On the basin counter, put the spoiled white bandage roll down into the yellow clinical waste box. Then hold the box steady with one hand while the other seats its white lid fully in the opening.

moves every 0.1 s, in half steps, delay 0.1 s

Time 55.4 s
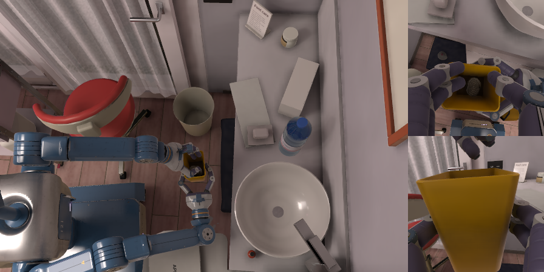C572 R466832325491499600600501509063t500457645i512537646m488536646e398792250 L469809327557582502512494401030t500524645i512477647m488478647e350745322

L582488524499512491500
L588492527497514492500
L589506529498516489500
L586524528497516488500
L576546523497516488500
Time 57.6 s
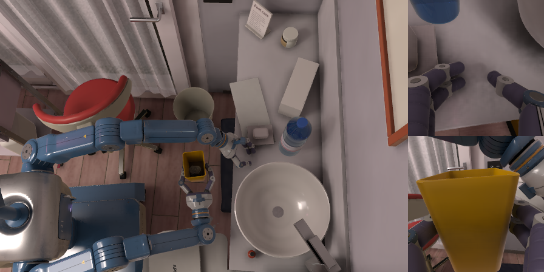C572 R466832325491499600600501509063t500457645i512537646m488536646e398792250 L515845339567571478480489403030t500524645i512477647m488478647e393786345

L490502514501500497500
L487502520501498497500
L485500528502496496500m500499500
L482500535503496493500
L483500537503494493500
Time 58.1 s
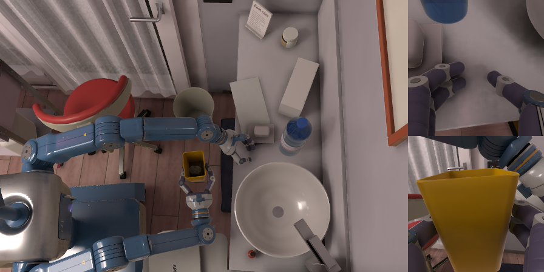C572 R466832325491499600600501509063t500457645i512537646m488536646e398792250 L515846344568570480481490402029t500524645i512477647m488479646e392785347

L484500538503494493500
L484500538503494493500m500497500
L483500537503494493500
L486500537503494493500
L485500540504494495500m500497501
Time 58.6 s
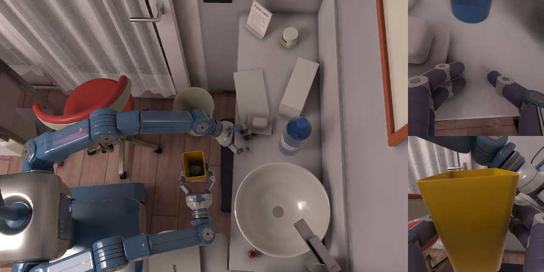C572 R466832325491499600600501509063t500457645i512537646m488536646e398792250 L513846354573567486486494401029t500524645i512477647m488479646e390781352

L484500538504494495500
L486500537503494493500m500497501
L486500537501494494500
L485500536501494494500
L485502533503494493500
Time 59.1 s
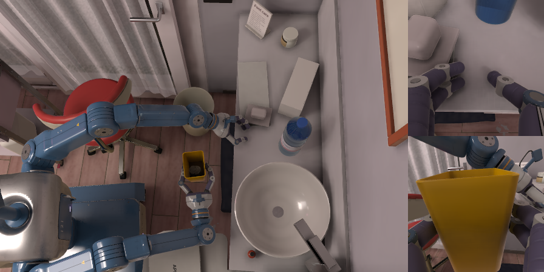C572 R466832325491499600600501509063t500457645i512537646m488536646e398792250 L511846365577563492492498400030t500524645i512477647m488477646e387779357

L487502525502496496500
L489500516501498497500m500498501
L490500511501498497500
hold
L492500503
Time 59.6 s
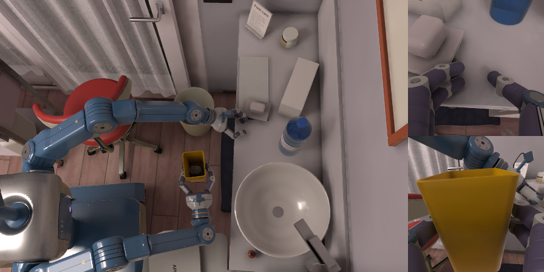C572 R466832325491499600600501509063t500457645i512537646m488536646e398792250 L510846371579561496495500400030t500524645i512477647m488478647e386778359

hold
hold
L490490495t500506500i500494500m500491500
L487474491t500518500i500482500m500476500
L486448492501500494500t500520500i500480500m500477499
L489428502504502491500m500485499
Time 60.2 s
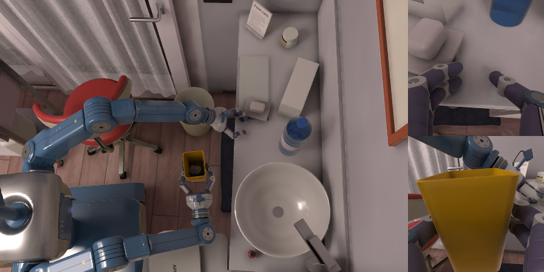C572 R466832325491499600600501509063t500457645i512537646m488536646e398792250 L510844370579561496495500400041t500529646i512472647m488470647e385777359

L505432530506504487500m500495500
L521450560507504484500
L528482574505504482500m500501500
L528504574507504484500
L517510553506504487500
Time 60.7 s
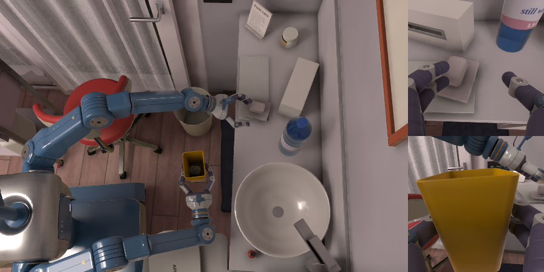C572 R466832325491499600600501509063t500457645i512537646m488536646e398792250 L515830380586552497493505400071t500544645i512457647m488455647e384778364

L503504531504502491500
L494500513
hold
hold
hold
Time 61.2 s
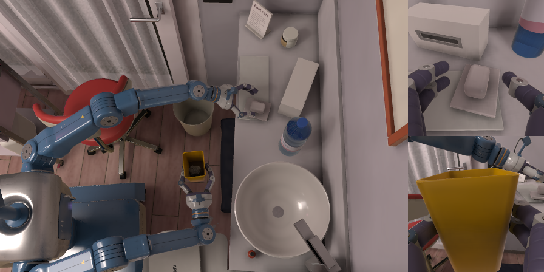C572 R466832325491499600600501509063t500457645i512537646m488536646e398792250 L519832389589546496491509401071t500545645i512457647m488456647e388787367

L486506497t500495500i500505500m500505500
L489514498
L492522495t500495500m500505500
L494528494t500495500i500505500m500505500
L492528495t500495500i500505500m500505500
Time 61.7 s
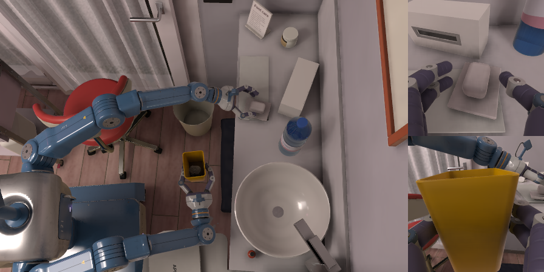C572 R466832325491499600600501509063t500457645i512537646m488536646e398792250 L521835389589546496492509401062t500540645i512461647m488461647e389789367

L491528496500500500500t500495500i500505500m500505500
L491522496t500495500i500505500m500505500
L487518494t500495500i500505500m500505500
L482510495t500495500i500505500m500505500
Lt500495500i500505500m500505500
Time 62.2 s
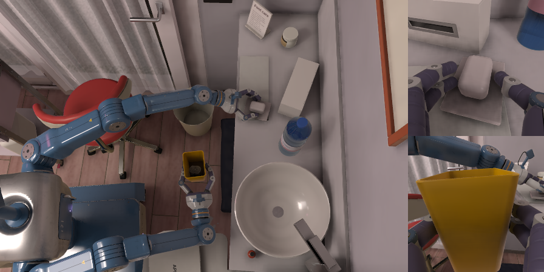C572 R466832325491499600600501509063t500457645i512537646m488536646e398792250 L523842389588547496491509401048t500533645i512468647m488468647e392796366

Lt500495500i500505500m500505500
Lt500495500i500506500m500505500
Lt500495500i500505500m500505500
Lt500495500i500505500m500505500
Lt500495499i500504499m500504499
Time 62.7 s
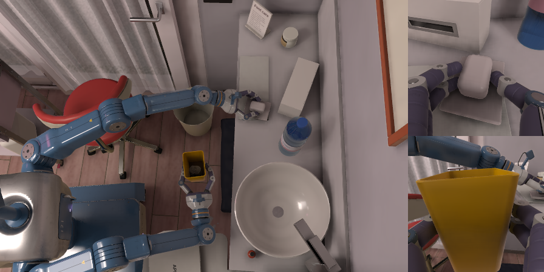C572 R466832325491499600600501509063t500457645i512537646m488536646e398792250 L523842389588547497492509401036t500527646i512474647m488473647e392797366

Lt500485495i500512497m500511497
Lt500475489i500519493m500519493
Lt500472487i500521492m500521492
Lt500472488i500522492m500522493
hold
L478496495
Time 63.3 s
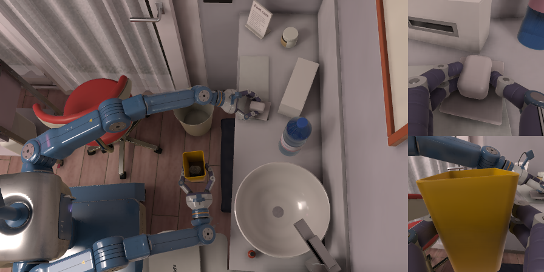C572 R466832325491499600600501509063t500457645i512537646m488536646e398792250 L523842389588547497492509401032t500525645i512475646m488475646e392797366

L475484494499506498500
L472468494499512498500
L463444490500520500500
L453422485500528500500
L443414474501534497500
